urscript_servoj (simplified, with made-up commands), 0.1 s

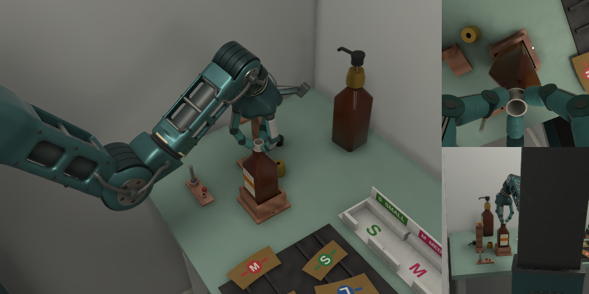R joints -24 25 94 18 -84 155, 509 224 202, -1 -1 -100, -61 -79 1, 19, tips 0 -16 152, 16 9 152, -17 10 152. Torso joints 783. Base. Camera 359 -488 872, 7 73 -68, 97 -20 -11
servoj([-0.4116, 0.4432, 1.6428, 0.3122, -1.4652, 2.7120])
rq_move(222)
set_thumb([0.000, -0.016, 0.152])
set_index([0.016, 0.009, 0.152])
set_middle([-0.017, 0.010, 0.152])
set_torso([0.783])
set_base([0.000, 0.000, 0.0000])

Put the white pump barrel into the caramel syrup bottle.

servoj([-0.4045, 0.4467, 1.6382, 0.3462, -1.4802, 2.6622])
rq_move(217)
set_thumb([0.000, -0.017, 0.152])
set_index([0.018, 0.010, 0.152])
set_middle([-0.019, 0.011, 0.152])
set_base([0.000, 0.000, -0.0005])
